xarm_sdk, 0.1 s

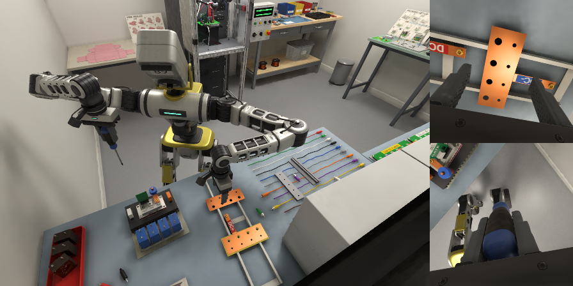R 299 -180 298, 0 0 -100, 3 -100 0, 29. L 332 233 92, 1 0 -100, -86 -51 -1, 78. Base. Camera 795 281 807, -72 -10 -69, -15 99 0
right.set_servo_cartesian([299.0, -179.9, 298.0, 180.0, 0.0, 2.0])
right.set_gripper_position(224)
left.set_servo_cartesian([332.3, 233.5, 91.9, -179.7, -0.4, -59.5])
left.set_gripper_position(600)
base.move(0.0, 0.0, 0.0)

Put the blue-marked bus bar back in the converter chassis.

right.set_servo_cartesian([299.2, -180.2, 298.1, 180.0, 0.0, 2.0])
right.set_gripper_position(3)
left.set_servo_cartesian([328.1, 238.3, 90.5, -179.8, -0.1, -59.5])
